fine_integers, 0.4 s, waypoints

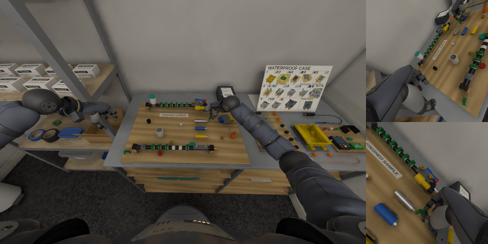R 637 -181 75, 1 0 -100, 98 19 1, 0, tips 15 37 124, 16 59 125, 6 44 71, -10 40 63, -21 39 56. L 476 327 210, 1 0 -100, -87 50 0, 25, tips 15 -19 124, 15 -75 125, 6 -43 74, -10 -40 66, -22 -39 60. Base. Head 0 50. Camera 128 0 631, 64 0 -77, 0 -100 0
63668,-18091,7466,19991,24154,36,0,1508,3722,12402,1644,5897,12521,648,4377,7097,-984,4019,6253,-2077,3915,5637,47629,32718,20985,-15705,27152,-29,2498,1498,-1892,12407,1531,-7473,12505,622,-4306,7418,-968,-4042,6631,-2151,-3889,5952,0,0,0,-29,8730

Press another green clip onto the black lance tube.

57561,-12205,9619,14596,27776,-15,0,1605,4702,12095,1792,4803,12200,650,4382,6654,-976,4060,5828,-2069,3916,5395,47607,32717,20997,-15703,27148,-30,2501,1462,-1953,12428,1529,-7437,12499,622,-4304,7394,-971,-4062,6581,-2133,-3883,5956,8,0,-1,-3,8726
